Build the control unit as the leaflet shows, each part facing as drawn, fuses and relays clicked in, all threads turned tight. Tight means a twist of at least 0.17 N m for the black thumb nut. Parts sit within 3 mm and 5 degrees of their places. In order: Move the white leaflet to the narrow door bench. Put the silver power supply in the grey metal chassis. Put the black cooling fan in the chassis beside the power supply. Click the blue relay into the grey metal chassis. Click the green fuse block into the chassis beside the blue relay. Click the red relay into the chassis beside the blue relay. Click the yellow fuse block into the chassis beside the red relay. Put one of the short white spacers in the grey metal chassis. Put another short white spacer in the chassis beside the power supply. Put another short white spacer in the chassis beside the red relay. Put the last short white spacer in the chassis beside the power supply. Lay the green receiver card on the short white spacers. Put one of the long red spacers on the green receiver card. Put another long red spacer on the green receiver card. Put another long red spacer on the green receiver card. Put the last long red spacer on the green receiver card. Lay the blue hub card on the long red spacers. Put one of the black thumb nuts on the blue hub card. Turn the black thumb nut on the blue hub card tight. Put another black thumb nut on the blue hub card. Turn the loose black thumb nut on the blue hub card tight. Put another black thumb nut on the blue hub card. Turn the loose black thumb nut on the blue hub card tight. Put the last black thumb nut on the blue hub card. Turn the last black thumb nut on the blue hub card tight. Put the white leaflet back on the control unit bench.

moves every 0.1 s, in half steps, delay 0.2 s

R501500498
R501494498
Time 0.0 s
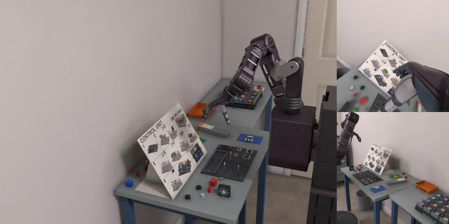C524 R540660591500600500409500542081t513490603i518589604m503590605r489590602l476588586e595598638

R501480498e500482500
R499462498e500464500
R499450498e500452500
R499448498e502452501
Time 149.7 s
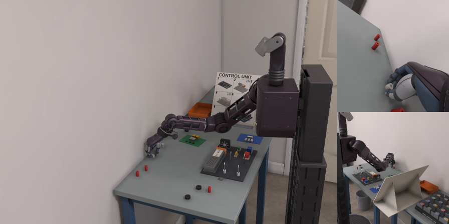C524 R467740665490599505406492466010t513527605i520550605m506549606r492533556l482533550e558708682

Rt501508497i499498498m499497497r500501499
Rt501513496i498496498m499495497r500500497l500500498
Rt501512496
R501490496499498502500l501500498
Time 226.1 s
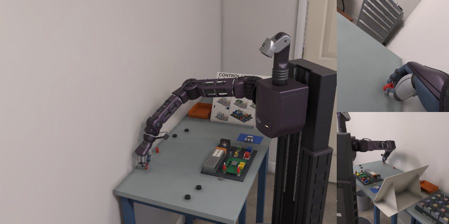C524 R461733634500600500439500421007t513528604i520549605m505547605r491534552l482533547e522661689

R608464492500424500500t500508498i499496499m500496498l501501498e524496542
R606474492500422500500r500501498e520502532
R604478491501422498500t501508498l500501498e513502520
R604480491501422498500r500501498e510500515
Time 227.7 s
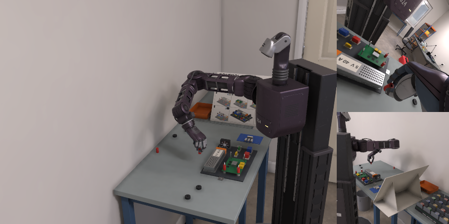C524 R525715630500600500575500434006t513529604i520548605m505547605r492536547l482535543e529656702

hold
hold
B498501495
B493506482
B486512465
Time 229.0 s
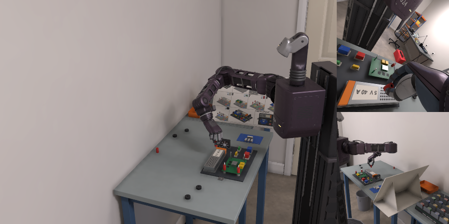C524 R547715646499600500556501417006t513529604i520548605m505547605r492536547l482535543e568656715

hold
hold
hold
hold
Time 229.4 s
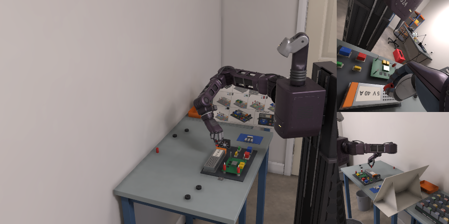C524 R547715647500600500555500417006t513529604i520548605m505547605r492536547l482535543e570656716

Rt499508498m500496498
hold
hold
R514486494500490500500
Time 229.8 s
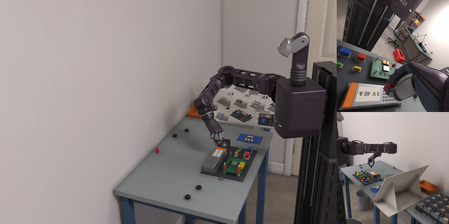C524 R547715647500600500555500417006t513529604i520548605m505547605r492536547l482535543e570656716

R530474488500478500500
R563474476500456500500
R590486467500436500500
R606498461501424498500e457496459
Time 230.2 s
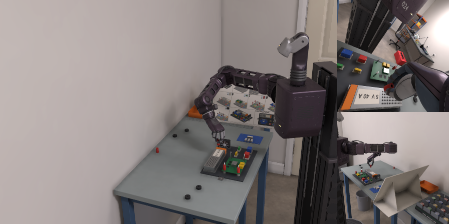C524 R550713646500600500561500421006t512529604i520548605m505547605r492536547l482535543e569655715

R607508459501420498500e443488443
R594520466501432498500t501508497e445492437
R574530473500448500500
R546534484500470500500
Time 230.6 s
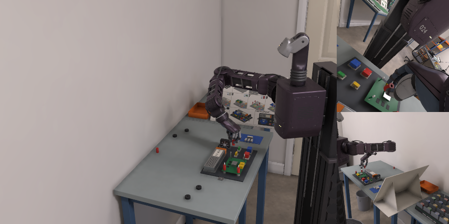C524 R569712639500600500591500458006t512529604i520548605m505547605r492536547l482535543e562654708

R521532493501486498500
R505522497
hold
hold
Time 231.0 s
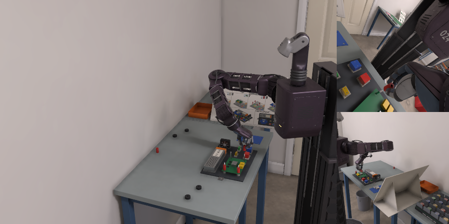C524 R579718636500600500598500482006t512529604i520548605m505547605r492536547l482535543e555656700

hold
hold
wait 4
R501500498t502508498
hold
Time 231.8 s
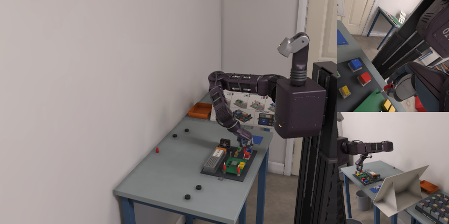C524 R579719635500600500598500482006t512529604i520548605m505547605r492536547l482535543e555657699

hold
R501502498
R501506498498500499500
R499510498499500498500
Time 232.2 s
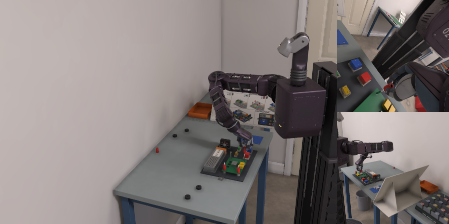C524 R579719635500600500598500482006t513529604i520548605m505547605r492536547l482535543e555657699

R498512499497500495500
R498512499
R501512498499500498500
R501510498
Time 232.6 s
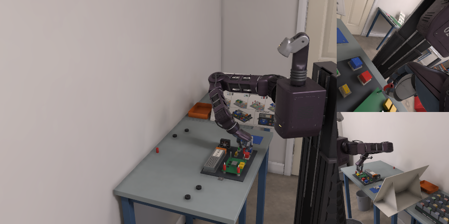C524 R578721635503600499598497482006t513529604i520548605m505547605r492536547l482535543e555658699

R501508498
hold
hold
hold
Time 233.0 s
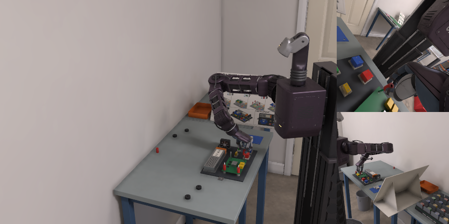C524 R578723635503600499598496482006t513529604i520548605m505547605r492536547l482535543e556660700

R501502498
R502506499
R502510499
R502512499
R501512498t500508498
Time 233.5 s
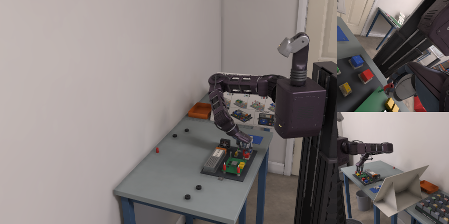C524 R578724635503600499598497482006t513529604i520548605m505547605r492536547l482535543e556660699

R501508498
R501504498
hold
hold
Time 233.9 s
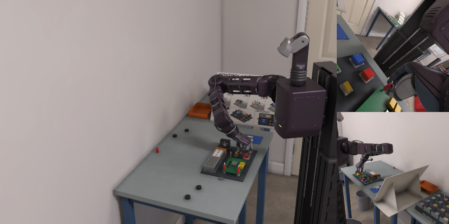C524 R578726635503600499598497482006t513529604i520548605m505547605r492536547l482535543e556662699

hold
R501504498
R501512498
R502522499
R501528498e498510493
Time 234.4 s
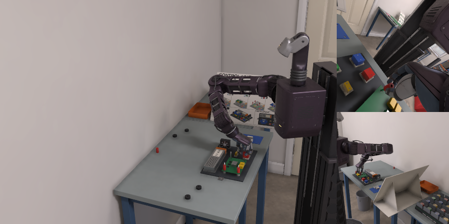C524 R578726635503600499598497482006t513529604i520548605m505547605r492536547l482535543e556662699

R501526498
R501518498
hold
hold
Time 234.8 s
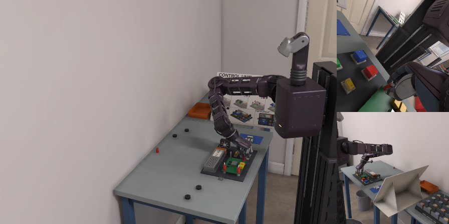C524 R578731635503600499598496482006t513529604i520548605m505547605r492536547l482535543e555664698

R501502498
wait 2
Rt500504499i500498499m500498499
Rt500501500i500500501m500500501
Rt500498500i500502500m500502500
Rt500496500i500504500m500504500
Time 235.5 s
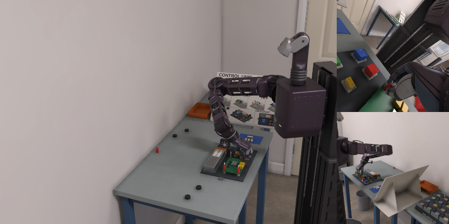C524 R578732635503600499598497482007t513529605i520549605m505547605r492536547l482535543e555665698

Rt500490499i500510499m500512499r500500501l500500501
Rt500491500i500510500m500512500r500499504l500499503
Rt500494500i500506500m500508500r500499503
Rt500498500m500502500r500498505l500499504
Rr500500503l500499503
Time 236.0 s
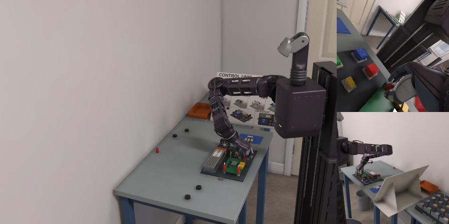C524 R578733635503600499598497482024t513521604i520557605m505558605r492536549l482534544e555665698

Rr500500503l501499503
R502488499r500500502
R501468498
R486446505500510500500l500500501
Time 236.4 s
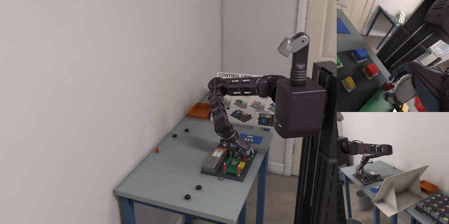C524 R578732635503600499598497482028t513519604i520559605m505560605r492535553l482533548e555665698

R461428512498526499500r500500501
R429434526498546499500
R400458539498564499500e551470564
R384482545498576499500e553486558
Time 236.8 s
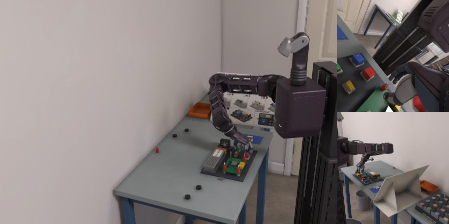C524 R575723636503600498597496475028t513519604i520559605m505560605r492534555l482532550e557660702

R380496546498582501500e546492546
R386500544498584501500
R391502541498584501500
R394502539498586501500
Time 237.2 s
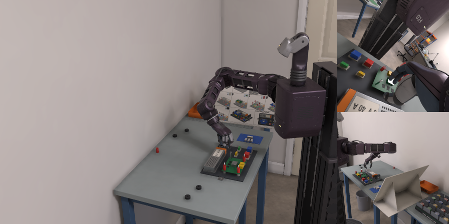C524 R554718645502600495574495433028t513519604i520559605m505560605r492534555l482532550e567656713

R396504538499586504500
R399504537499586504500e517498513
R399502537499586504500e507490506
R397502536499586504500
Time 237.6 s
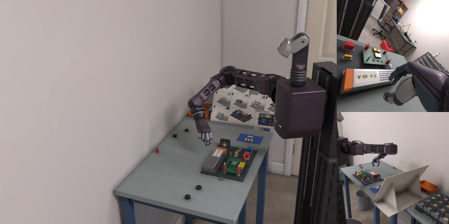C524 R532718653498600493524494403028t513519604i520559605m505560605r492534555l482532550e573657718

R397504536501586504500
R394504537501586504500
R390502538501584504500e470476473
R386504539501582504500e451470458
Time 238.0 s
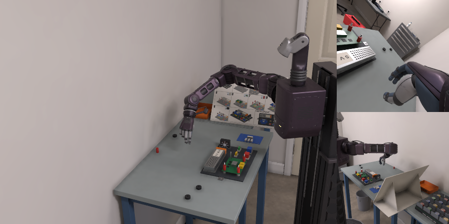C524 R511719661493600496467493406028t513519604i520559605m505560605r492534555l482532550e573655718

R384508539501580504500e447482450
R393516535503570505500
R413526528503554505500
R439532519503538505500
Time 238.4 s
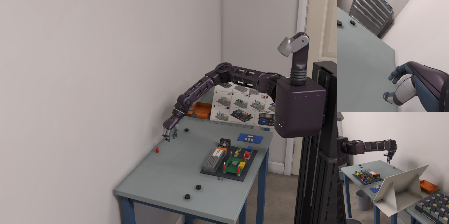C524 R489720669490600501422493438028t513519604i520559605m505560605r492534555l482532550e565651711

R466534509501524502500
R485526502501514502500e490528485
hold
hold
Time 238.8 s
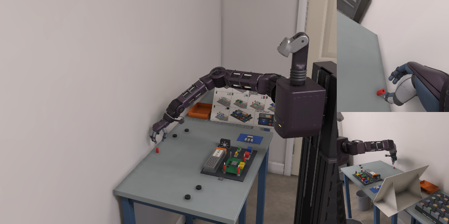C524 R475725674489599504407491464028t513519604i520559605m505560605r492534555l482533550e557653702

hold
R503498497500500500500
hold
hold
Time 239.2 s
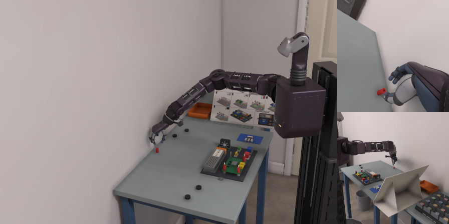C524 R475727674489599505406491466028t513519604i520559605m505560605r492534555l482533550e557656702

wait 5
R500504500
R498510501
R495522505
R494532507
R495538505
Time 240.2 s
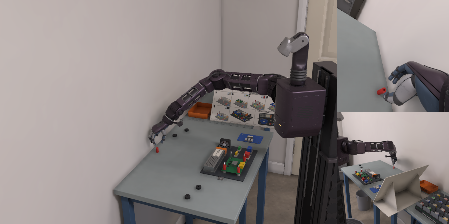C524 R474728675489599505406491466028t513519604i520559605m505560605r492534555l482533550e557657702

R498536501
R501526498
R502516499
R502508499
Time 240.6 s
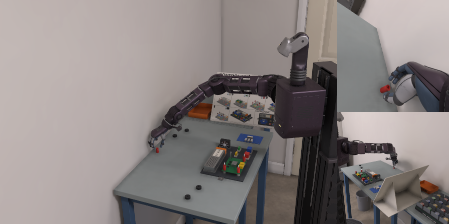C524 R473735676489599505406491466028t513519604i520559605m505560605r492534555l482533550e555662699

R502502499
hold
hold
hold
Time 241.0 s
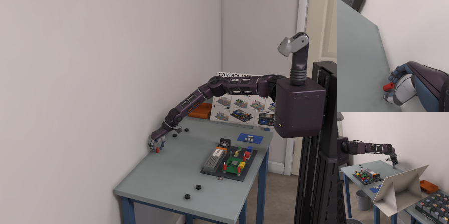C524 R473738676489599505406491466028t513519604i520559605m505560605r492534555l482533550e555664698

Rt500504500i500496500m500496500
hold
Rt500504500i500496500m500496500
Rt500504500i500496500m500496500
Ri500496500m500496500
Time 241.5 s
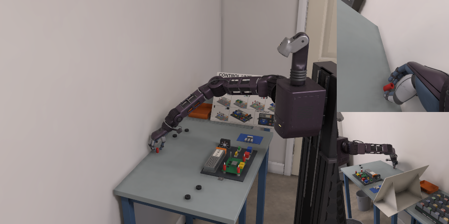C524 R473738676489599505406491466021t513522604i520555605m505556605r492534555l482532550e555664698

Rt500503500i500496500m500496500
Rt500503500i500495500m500496500
Rt500503500i500495500m501496500
Rt500504500i500495500m501496500
Rt500504500i500495500m500495500
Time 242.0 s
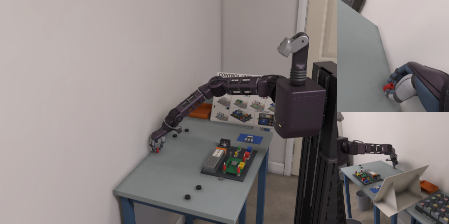C524 R473738676489599505406491466012t513526604i520550605m505551605r492534555l482533550e555664698

Rt500501500i499499500m499500500
Rt500505499i499498499m499498499r500500499l500500499
Rt501510497i499496498m500497498r500500497l501500498
Rt501509497
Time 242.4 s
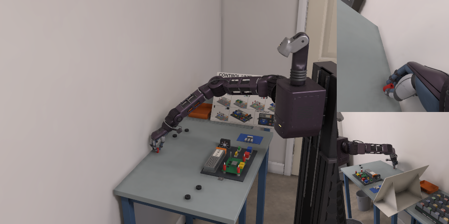C524 R473737676489599505406491466008t513527605i521547606m505548606r492534555l482533550e555664698

R502490499t501509497i499494498m500495498l501500498
R503474497500498500500r500500498l500500498
R510456480500492500500r500500498l500500498
R523446452499482498500r500500498l500500498
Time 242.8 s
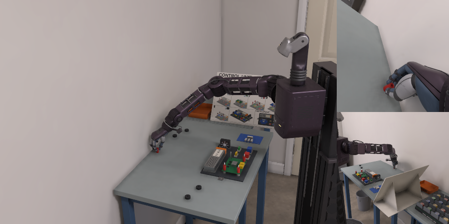C524 R473737676489599505406491466006t513529604i521547605m505548605r492534553l483533548e555663698

R537446425499472496500e505458512
R545452404500464494500r500500498l500501498
R547460395498460491500
R551468390498456491500
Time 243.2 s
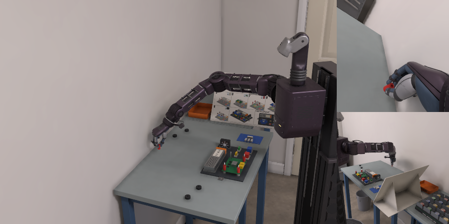C524 R476728668490599503410492456006t513529604i520546605m505547605r492534550l482533546e556657701

R551470390498454491500t500509497r499501498l500501499
R551472390500456492500e482492474
R550472391500458492500
R547474397500464494500
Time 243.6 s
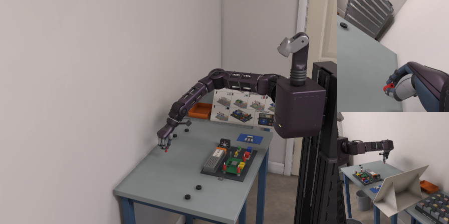C524 R486721647494600501426496432006t513529604i520546605m505547605r492534548l482534544e555654699

R540478415500472494500
R530484438501482496500
R519490462501490498500
R509494482e496490491
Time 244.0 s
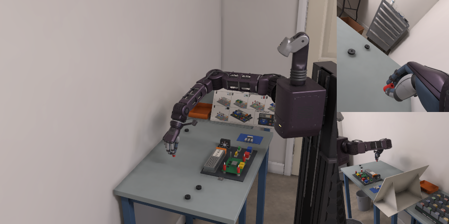C524 R495716627499600500445500416006t513529604i520546605m505547605r491535547l482534543e551652693

hold
hold
hold
B500500499
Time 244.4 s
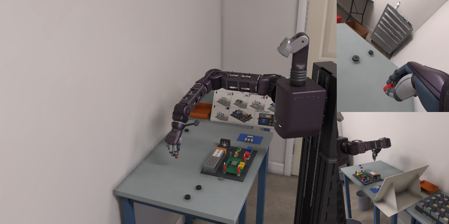C524 R497715623500600500449500414006t513529604i520546605m505547605r491535547l482534543e550651690

B495501492
B485504480
B474507465
B466510451
B458513440
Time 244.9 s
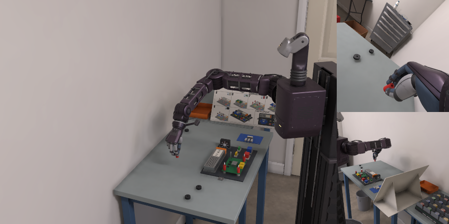C524 R499716626501600500447501415006t513529604i520546605m505547605r491535547l482534543e555651692

B453515433
B450516428
B450517427
B451516429
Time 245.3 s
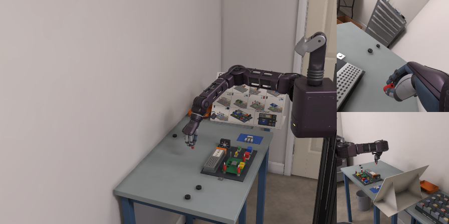C524 R521715646500600500433500425006t513529604i520546605m505547605r491535547l482534543e586651701

B454515434
B460512443
B468510454
B478507467
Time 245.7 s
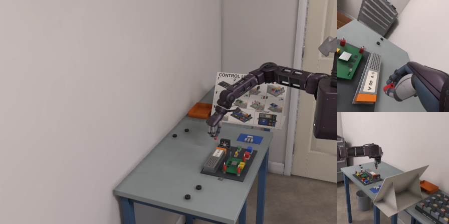C524 R551715664500600500419500441006t513529604i520546605m505547605r491535547l482534543e625651705

B488503482
hold
hold
hold
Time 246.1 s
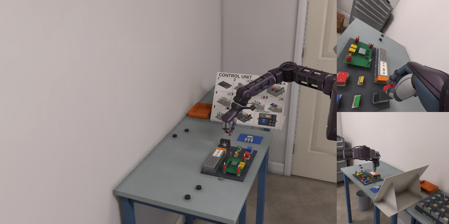C524 R567715670500600500413500450006t513529604i520546605m505547605r491535547l482534543e645651704

hold
hold
hold
hold
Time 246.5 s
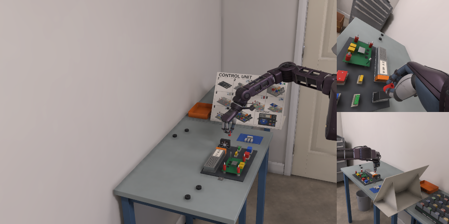C524 R566715671500600500413500450006t513529604i520546605m505547605r491535547l482534543e645651704

hold
R501488488499496502500
R499476473501492502500
R495474441502482507500
R493484411501472511500
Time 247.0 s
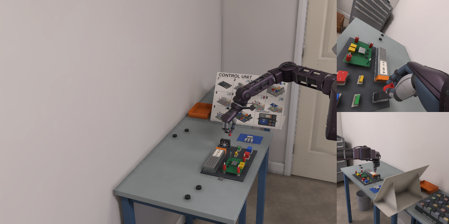C524 R566715670500600500414500449006t513529604i520546605m505547605r491535547l482534543e645651704

R492498392501464513500e468504475
R493510397501464513500
R495520414499472510500
R497530437500480508500
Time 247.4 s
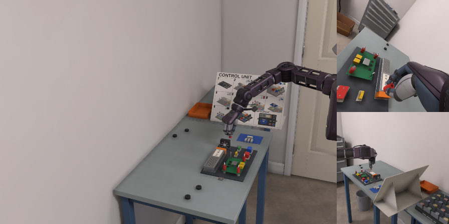C524 R565711656494600500424495435006t513529604i520546605m505547605r491535547l482534543e641650700

R499532465499488504500
R500530485
R501518496
hold
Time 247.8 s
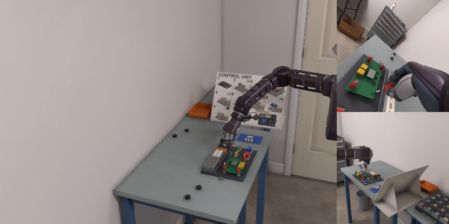C524 R564717642488599499435492424006t513529604i520546605m505547605r491535547l482534543e636655696

hold
hold
hold
hold
hold
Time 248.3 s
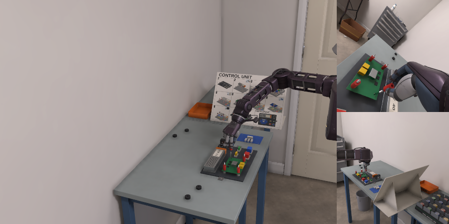C524 R564719642488599498436491424006t513529604i520546605m505547605r491535547l482534543e635656695

R501502498t502509498i498494498r500501499l500501499
R501504498
R501508498
R500510500499500498500
R500512500
R501512498
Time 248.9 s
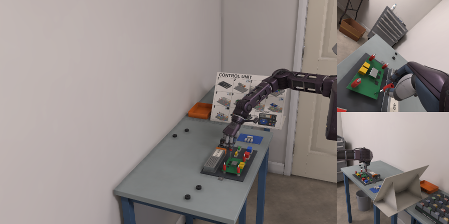C524 R564720642489599498435491424006t513528605i520546605m505547605r491536547l482535542e635657695

R501510496
R503506497
Rt500510497
R501500498
